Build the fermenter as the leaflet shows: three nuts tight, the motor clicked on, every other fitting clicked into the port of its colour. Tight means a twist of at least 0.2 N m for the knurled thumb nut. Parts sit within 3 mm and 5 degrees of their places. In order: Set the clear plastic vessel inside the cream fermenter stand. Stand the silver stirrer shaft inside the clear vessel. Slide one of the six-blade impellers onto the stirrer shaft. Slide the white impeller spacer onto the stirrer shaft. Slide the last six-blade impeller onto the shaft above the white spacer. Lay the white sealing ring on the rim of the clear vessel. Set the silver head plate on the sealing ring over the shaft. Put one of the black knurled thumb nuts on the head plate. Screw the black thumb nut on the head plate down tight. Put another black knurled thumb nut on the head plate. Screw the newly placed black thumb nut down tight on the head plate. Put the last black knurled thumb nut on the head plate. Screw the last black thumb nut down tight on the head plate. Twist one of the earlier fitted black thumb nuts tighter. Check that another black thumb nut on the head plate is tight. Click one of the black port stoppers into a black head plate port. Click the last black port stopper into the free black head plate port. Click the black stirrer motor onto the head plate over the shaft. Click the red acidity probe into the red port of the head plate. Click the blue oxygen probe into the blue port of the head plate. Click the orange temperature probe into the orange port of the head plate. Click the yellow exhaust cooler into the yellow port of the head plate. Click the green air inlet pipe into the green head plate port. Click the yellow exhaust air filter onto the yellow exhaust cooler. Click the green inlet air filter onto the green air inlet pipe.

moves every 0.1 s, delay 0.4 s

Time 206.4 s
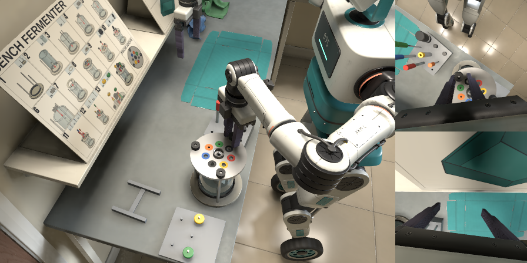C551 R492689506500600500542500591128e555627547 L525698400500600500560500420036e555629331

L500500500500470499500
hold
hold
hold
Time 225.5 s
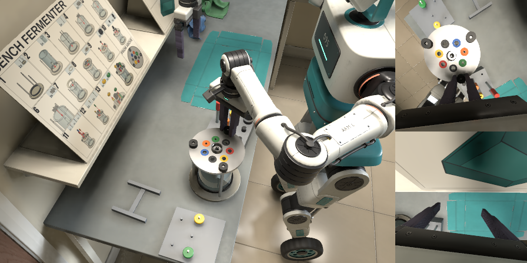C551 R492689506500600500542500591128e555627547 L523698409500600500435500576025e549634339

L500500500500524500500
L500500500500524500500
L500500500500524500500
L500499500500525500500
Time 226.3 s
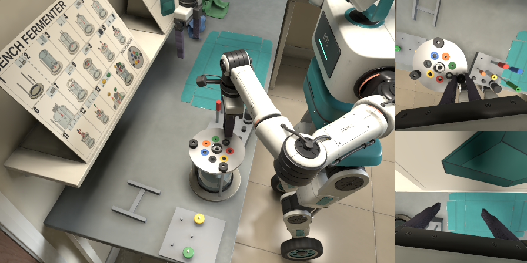C551 R492689506500600500542500591128e555627547 L523698409500600500504500600025e549635339

L500499500500514500500
hold
hold
hold
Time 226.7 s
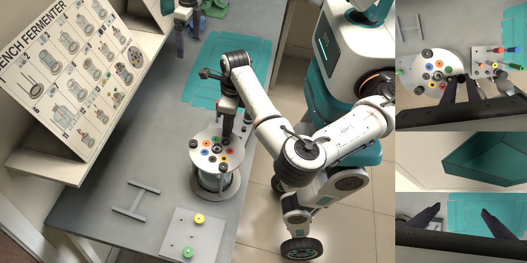C551 R492689506500600500542500591128e555627547 L523698409500600500540500592025e549636339

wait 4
L500499499500501500511
L500499499500498500500
L500499499500479500500
L500499500500459500500
L500500500500450500500e501495499
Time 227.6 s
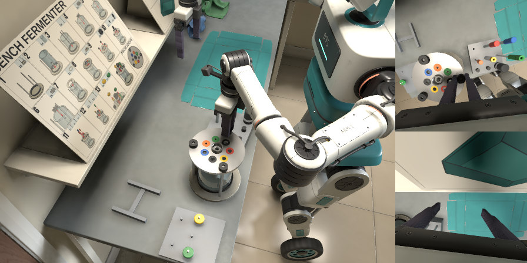C551 R492689506500600500542500591128e555627547 L523698409500600500547500588025e549636339

L500500500500448499500
L500500500500448499500
L500500501500448500500
L500500501500448500500
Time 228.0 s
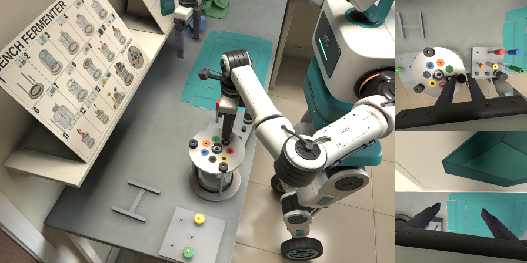C551 R492689506500600500542500591128e555627547 L523698409500600500508500600036e549635339

L500500500500448500500e501496499
L500500500500448500500
L500500500500448500500
L500500500500448500500
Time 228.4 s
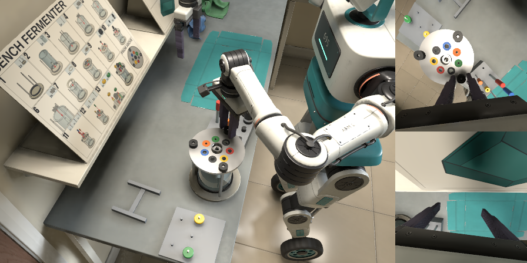C551 R492689506500600500542500591128e555627547 L523698409501600500435500576036e549634339

L500500500500448500500e501494500
L500500500500448500500
L500500500499448500500
L500500500499448500500
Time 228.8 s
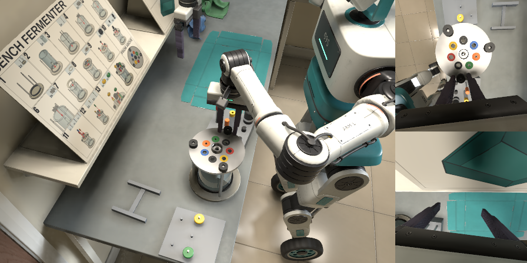C551 R492689506500600500542500591128e555627547 L523698409500600500400500507036e549633339

L500500500500451500476
L500500500500470500500
hold
L500500500
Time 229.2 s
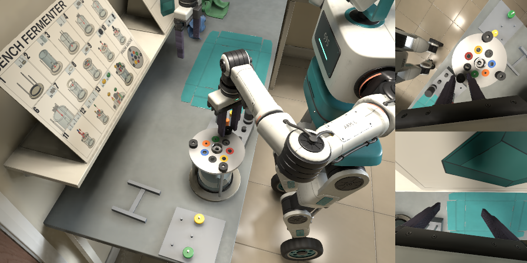C551 R492689506500600500542500591128e555627547 L523698409500600500425500434036e549631339

hold
hold
hold
hold
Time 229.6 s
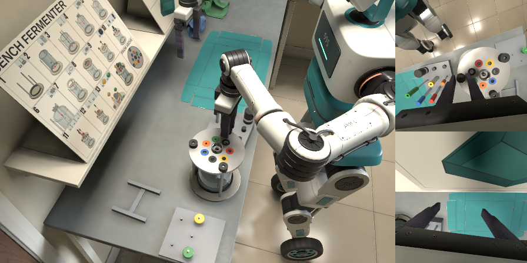C551 R492689506500600500542500591128e555627547 L523698409500600500453500411025e549631339

hold
hold
L500501499
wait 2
L500501499500516500500
L500501499500533500500e501500498
L500501499500538500500
L500501499500537500500
L500501499500528500500
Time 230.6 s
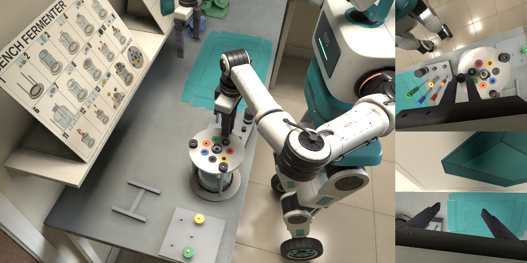C551 R492689506500600500542500591128e555627547 L523698409500600500450500413024e549631339

L499501499500518500500
L499501499500514500500
L499501499500513500500
L499501499500513500500
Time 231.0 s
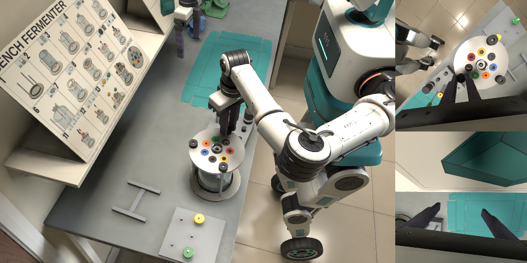C551 R492689506500600500542500591128e555627547 L523698409500600500413500451024e549632339

L499501499500515500500
L499501499500524500500
L499501499500533500500
L499501499500537500500e501500498
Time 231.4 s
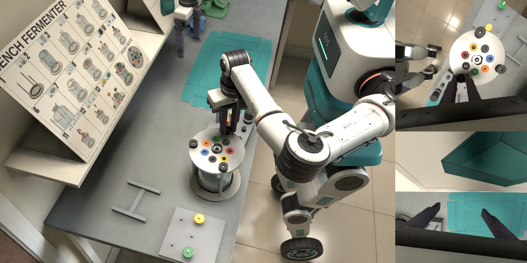C551 R492689506500600500542500591128e555627547 L523698409500600500405500470024e549632339

L499501499500537500500
L499501499500528500500
L499501499500518500500
L499501499500514500500
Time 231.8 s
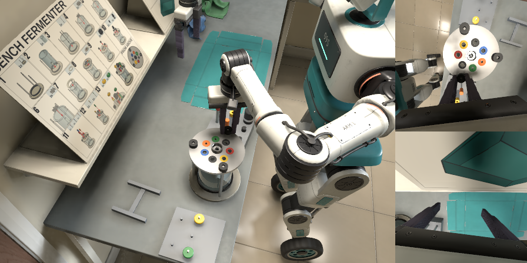C551 R492689506500600500542500591128e555627547 L523698409501600500400501510024e549633339

L499501499500513500500
L499501499500513500500
L499501499500513500500
L499501499500513500500
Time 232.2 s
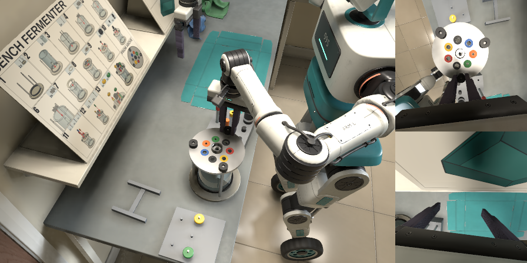C551 R492689506500600500542500591128e555627547 L523698409501600500411501546024e549633339

L499501499500513500500
L499501499500513500500
L499501499500513500500
L499501499500513500500
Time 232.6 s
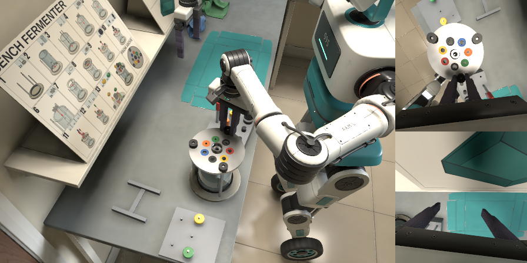C551 R492689506500600500542500591128e555627547 L523698409501600500422501562024e549634339

L499501499500515500500
L499501499501523500500e501499499
L499501499501531500500
L498501499500527500500
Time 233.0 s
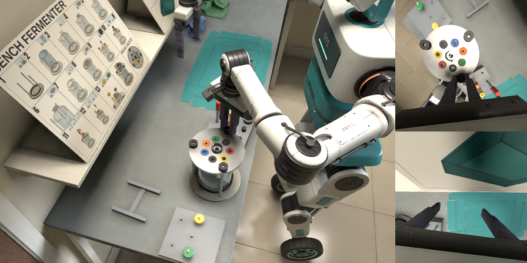C551 R492689506500600500542500591128e555627547 L523698409501600500435501576024e549634339

L498501499500518500500
L498501499500514501500
L498501499500513501500
L498501499500513500500
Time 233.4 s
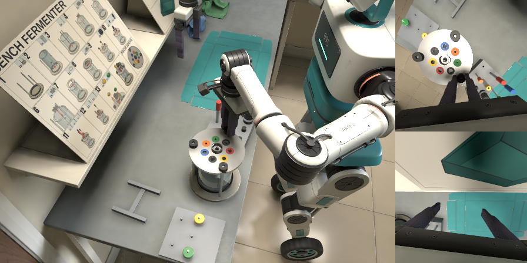C551 R492689506500600500542500591128e555627547 L523698409501600500467500594024e549634339

L498501499500515500500
L498501499501523500500
L498501499501533500500
L498501499501538500500
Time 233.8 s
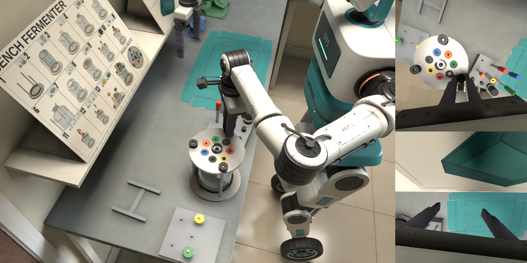C551 R492689506500600500542500591128e555627547 L523698409501600500488500599024e549635339

L498501499501536500500e501498499
L498501500501522500500
hold
hold
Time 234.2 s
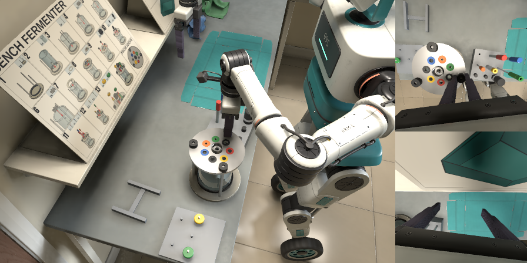C551 R492689506500600500542500591128e555627547 L523698409501600500527500596024e549636339

L498501500500505500500
L498501500501509500500
L499501500501509500500
L499500500500509500500
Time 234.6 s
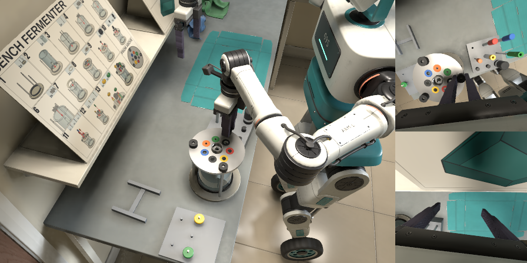C551 R492689506500600500542500591128e555627547 L523698409501600500552500586024e549635339

L499500500500510500500
L499500500500510500500
L499500500500507500500
L499500500501505500500
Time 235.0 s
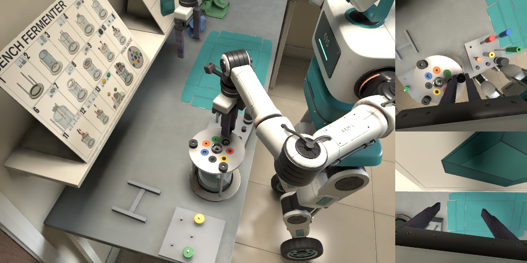C551 R492689506500600500542500591128e555627547 L523698409501600500561500579024e549635339

L499500500501504500500
L499500500500503500500
L499500500500503500500
L499500500500504500500
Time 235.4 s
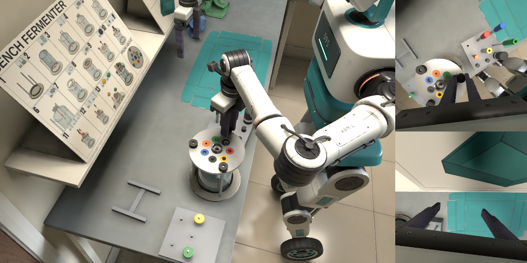C551 R492689506500600500542500591128e555627547 L523698409501600500570500571024e549636339

L499500500500506500500
L499500500500508500500
L499500500500507500500
L499500500500504500500
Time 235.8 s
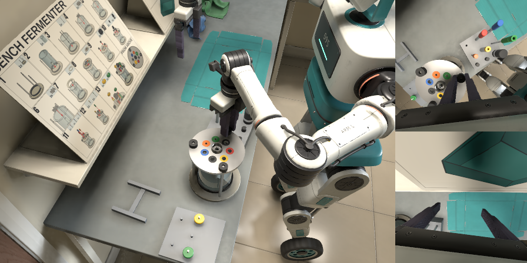C551 R492689506500600500542500591128e555627547 L523698409500600500574500567024e549636339

L499500500500503500500
L499500500500504500500
L499500500500503500500
L499500500500503500500
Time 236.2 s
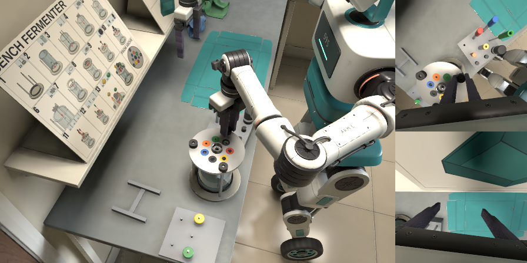C551 R492689506500600500542500591128e555627547 L523698409500600500580500560024e549636339

hold
hold
L499500500500501500512
L499500500500498500500
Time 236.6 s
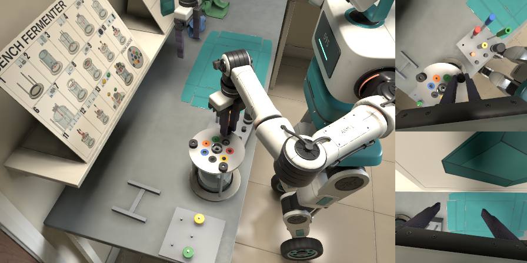C551 R492689506500600500542500591128e555627547 L523698409500600500583500556024e549636339

L499500500500479500500
L499500500500458500500
L500500500500449500500
L500500500500447500500e501495499
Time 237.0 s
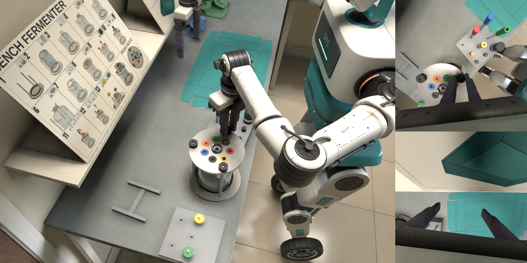C551 R492689506500600500542500591128e555627547 L523698409500600500584500555024e549636339

L500500500500447500500
L500500501500447500500
L500500501500447500500
L500500500500447500500
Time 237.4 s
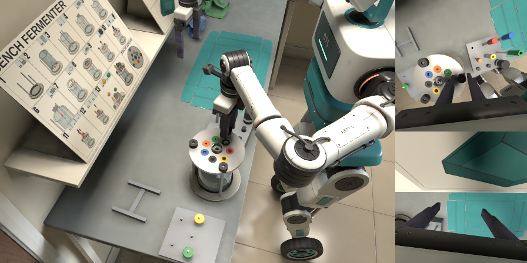C551 R492689506500600500542500591128e555627547 L523698409500600500536500593036e549635339

L500500500500448500500e501495499
L500500500500448500500
L500500500500447500500
L500500500500447500500
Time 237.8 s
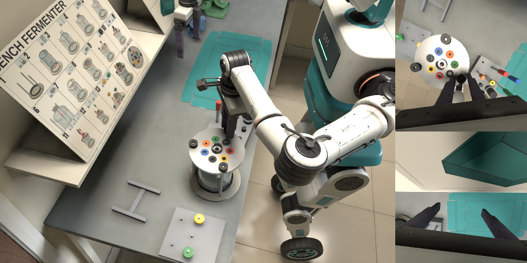C551 R492689506500600500542500591128e555627547 L523698409500600500458500591036e549634339

L500500500500447500500
L500500500500447500500e501496499
L500500500500447500500
L500500500500447500500
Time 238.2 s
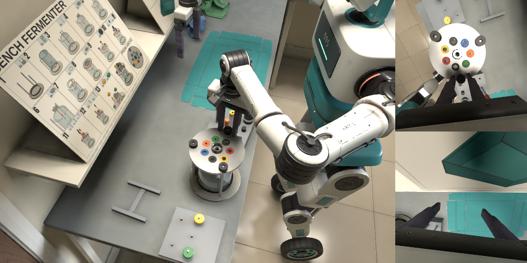C551 R492689506500600500542500591128e555627547 L523698409500600500406500533036e549633339

L500500500500447500500
L500500500500451500476e501494500
L500500500500471500500
hold
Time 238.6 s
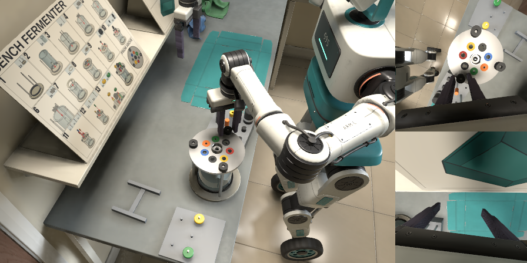C551 R492689506500600500542500591128e555627547 L523698409501600500411500455036e549632339

hold
hold
hold
hold
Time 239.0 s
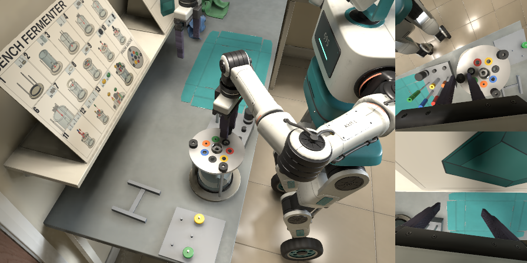C551 R492689506500600500542500591128e555627547 L523698409501600501449501414026e550630339

L499500499500513500500
L499500499500527500500
L499500499500532501500
L499500499500532501500
L499500499500532500500
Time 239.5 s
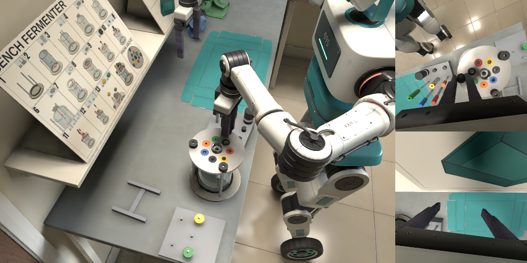C551 R492689506500600500542500591128e555627547 L523698409501600501442501418026e550630339

L499500499500532500500
L499500499500532500500
L499500499500532500500
L499500499500532501500
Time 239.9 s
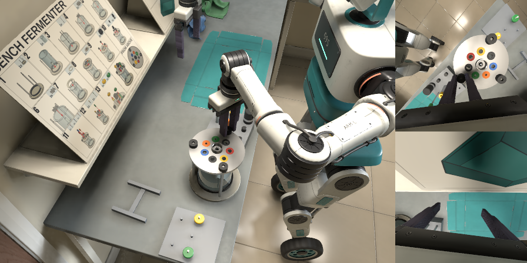C551 R492689506500600500542500591128e555627547 L523698409501600500411501454026e549632339

L499500499500532500500e501500498
L499500499500533500500
L499499499500532500500
L499499499500524500500
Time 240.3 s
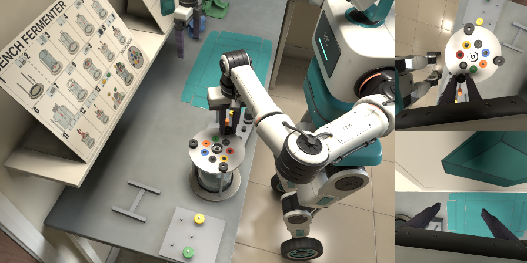C551 R492689506500600500542500591128e555627547 L523698409501600500400501499026e549633339

L499499499500516500500
L499499499500512500500
L499499499500512500500
L499499499500512500500
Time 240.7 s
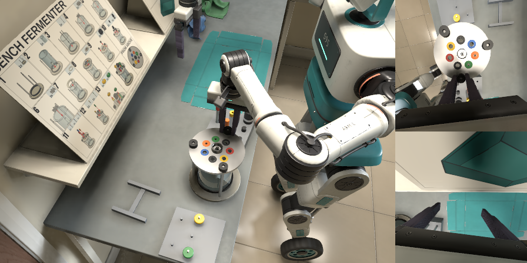C551 R492689506500600500542500591128e555627547 L523698409501600500409501540026e549633339

L499499499500513500500
L499499499500520500500
L499499499500528500500e501499498
L499499499500532500500
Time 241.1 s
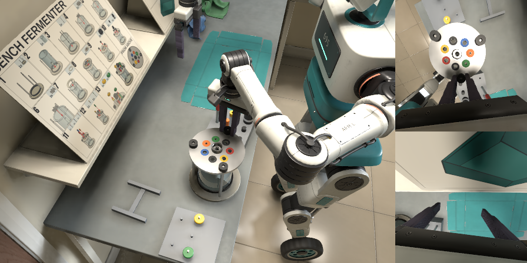C551 R492689506500600500542500591128e555627547 L523698409501600500417501555026e549634339

L499499499500533500500
L499499499500533500500
L499499499501531500500
L499499499501524500500
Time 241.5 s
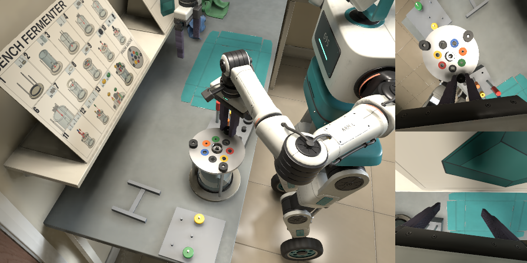C551 R492689506500600500542500591128e555627547 L523698409501600500442501581026e549634339

L499499499500516501500
L499499499500513501500
L499499499500512500500
L499499499500512500500
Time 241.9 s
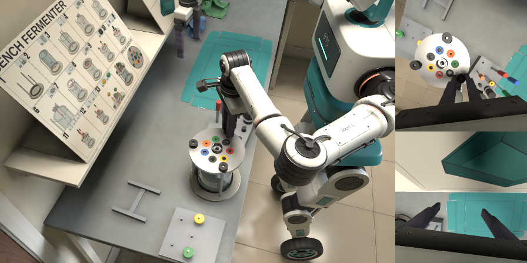C551 R492689506500600500542500591128e555627547 L523698409501600500480500598026e549635339

L499499499500513500500
L499499499500520501500e501497499
L499499499500529501500
L500499499500533500500
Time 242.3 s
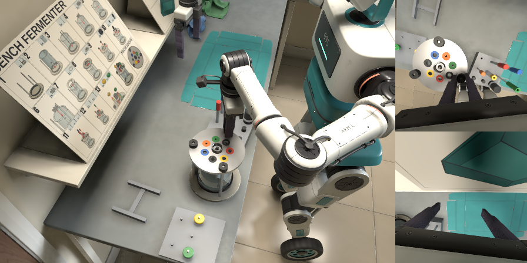C551 R492689506500600500542500591128e555627547 L523698409501600500497500600026e549636339

L501499499500533500500
L501499499500532500500
L500499499500531500500
L500500500500490500500
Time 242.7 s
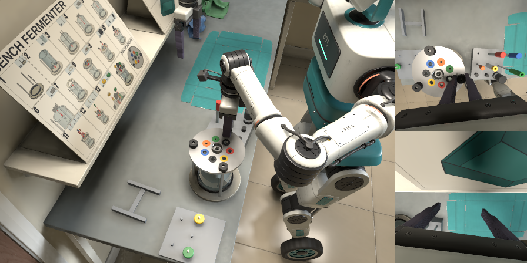C551 R492689506500600500542500591128e555627547 L523698409500600500534500594025e549635338

hold
hold
L500500500500499500500
hold
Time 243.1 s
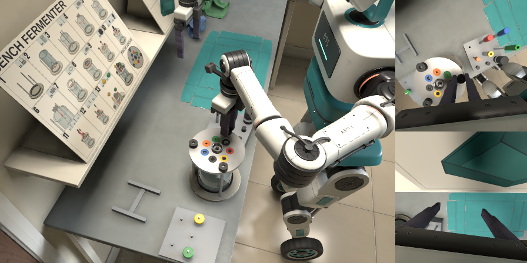C551 R492689506500600500542500591128e555627547 L523698409500600501553499585024e549636339

L500500500500505500500
L500500500500517500500
L500500500500527500500
L500500500500531500500
L500500499500526500500
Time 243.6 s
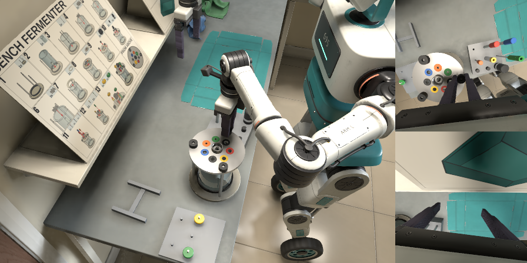C551 R492689506500600500542500591128e555627547 L523698409500600501547499588024e549636339

L500500499500514500500
hold
hold
L500500499500502500512
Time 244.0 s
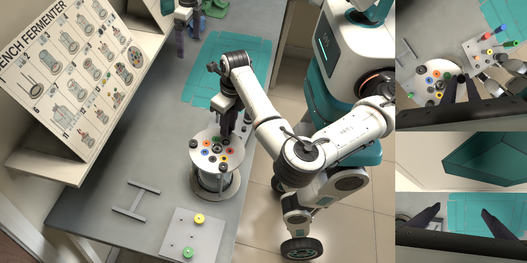C551 R492689506500600500542500591128e555627547 L523698409500600500575499566024e549637339

hold
hold
hold
L500499501
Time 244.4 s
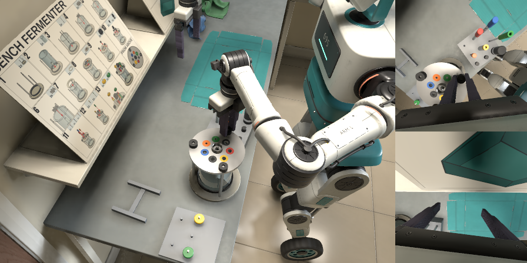C551 R492689506500600500542500591128e555627547 L523698409500600500579499561024e549637339

L500492501500498500500e500492501
L500485500500495500500
L499482500500488500500
L497483499500480500504
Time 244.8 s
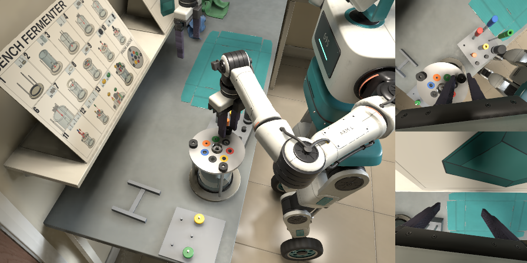C551 R492689506500600500542500591128e555627547 L523698409500600500580499560036e549637339

L496487498500474500500
L496490498500471500500
L495493497500470500500
L494495497500469500500
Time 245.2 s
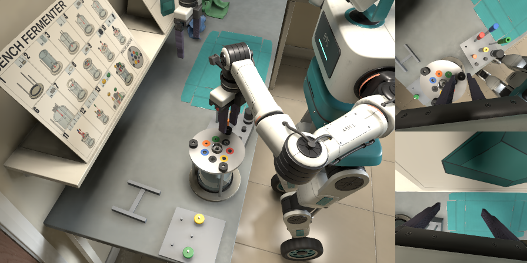C551 R492689506500600500542500591128e555627547 L522691409500600500568500573036e549633339

L493496496500469499500
L493497496500470499500e501494500
L492499497500470500500
L492500496500469500500
